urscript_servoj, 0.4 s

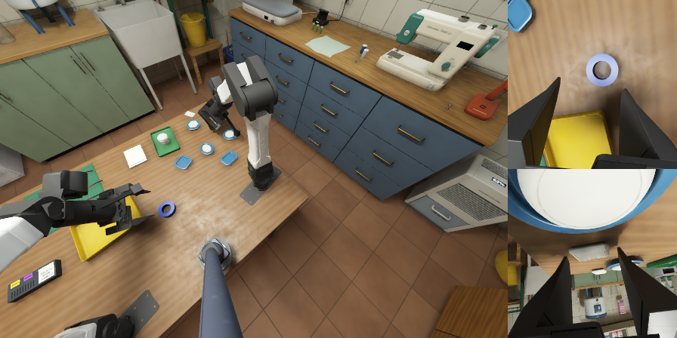R joints -20 8 127 9 70 -25, 432 -390 876, 64 14 -76, -21 98 0, 60. L joints 37 -6 121 45 72 95, 257 35 966, 6 -43 -90, -81 50 -29, 75. Camera -116 -51 1489, 33 -38 -86, -75 -66 0
servoj([-0.3468, 0.1404, 2.2222, 0.1509, 1.2151, -0.4434]) # right
rq_move(52) # right
servoj([0.6443, -0.0992, 2.1204, 0.7915, 1.2596, 1.6641]) # left
rq_move(0) # left

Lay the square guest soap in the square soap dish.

servoj([-0.3468, 0.1431, 2.2241, 0.1474, 1.2164, -0.4441]) # right
rq_move(113) # right
